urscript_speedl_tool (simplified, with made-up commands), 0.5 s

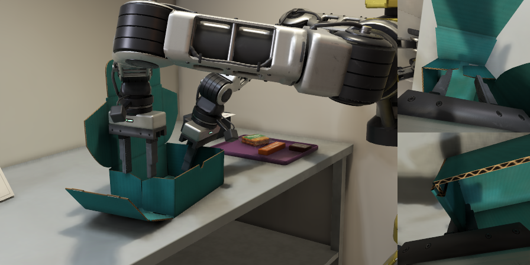R -34 370 1232, -34 93 17, -48 -1 -88, 9. L -130 314 1030, -1 100 1, -86 -1 51, 52. Base. Camera 406, -1 23 97, 100 3 0

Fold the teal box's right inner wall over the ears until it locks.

right: speedl(in_tool([0.024, -0.003, 0.039, 0.00, 0.00, 0.00]), a=5)
right: rq_move(239)
left: speedl(in_tool([0.000, 0.000, 0.000, 0.00, 0.00, 0.00]), a=5)
left: rq_move(134)
set_base([0.000, 0.000, 0.000])
